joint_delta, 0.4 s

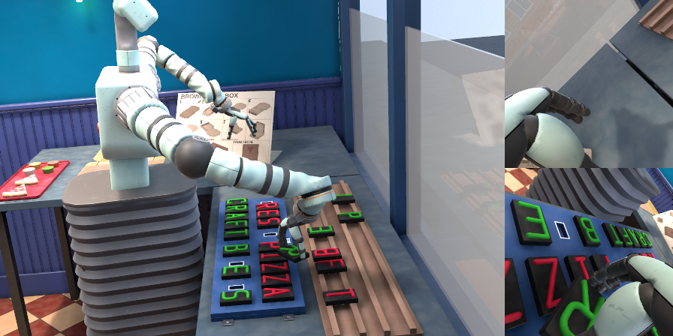R joints 35 76 -51 73 152 -101 -90, 370 -452 73, 2 -1 -100, -41 91 -1, 67, tips 12 1 105, 18 81 105, 3 82 105. L joints 31 109 -59 126 53 -33 74, 377 420 157, 0 0 -100, -100 0 0, 81, tips 13 9 104, 18 -87 105, 3 -89 105. Torso joints 307. Base. Camera 96 -1841 743, 13 94 -30, 98 -16 -8

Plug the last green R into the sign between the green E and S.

R392595515698413407287485t503543492i499468498m500484499 Lt500500500i500499500m500499500 B500500500
